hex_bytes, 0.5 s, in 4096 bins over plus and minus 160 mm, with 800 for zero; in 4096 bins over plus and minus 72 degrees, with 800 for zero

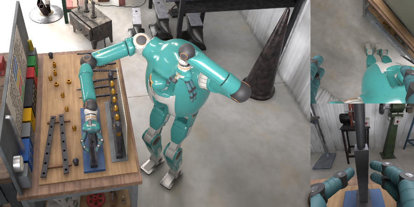R -230 1440 1005, 13 31 -94, -99 -2 -14, 26, tips 0 -22 145, 12 21 146, -12 21 146. L 187 1170 1171, 0 100 0, -78 0 63, 126, tips 0 75 145, 12 -74 147, -12 -74 147. Base. Camera 2446, 4 73 68, 100 -6 0

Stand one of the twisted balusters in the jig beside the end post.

7D58136327E17D183798880077A80080088C80080087F800800800800800800800000800800800800800800800800800800800800
